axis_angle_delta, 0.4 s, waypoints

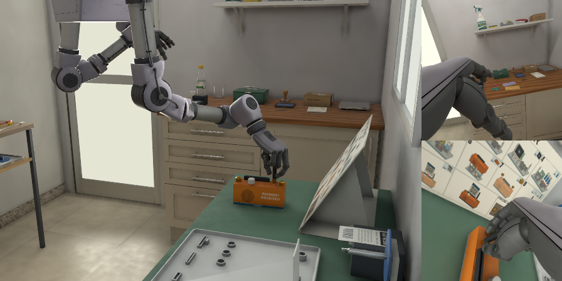R 415 -358 105, -1 0 -100, 34 -94 -1, 18, tips 15 30 124, 22 64 125, 5 64 125, -11 40 66, -27 38 60. L 438 333 452, 62 -12 -77, -64 -65 -41, 96, tips 15 13 123, 26 -106 124, 5 -107 125, -16 -106 122, -40 -102 103. Base. Camera -487 -1280 550, 56 79 -26, 81 -58 -1

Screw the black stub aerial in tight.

right position: 0.0 0.0 0.1; rotation: 0.00 -0.04 1.00 15.3; gripper: 0.9; thumb: 0.0 0.5 0.0; index: 0.0 -0.3 0.0; middle: 0.0 -0.5 0.0; ring: 0.0 0.0 0.0; little: 0.0 0.0 0.0
left position: 0.0 0.0 0.0; thumb: -0.1 0.0 0.0; index: 0.0 0.1 0.0
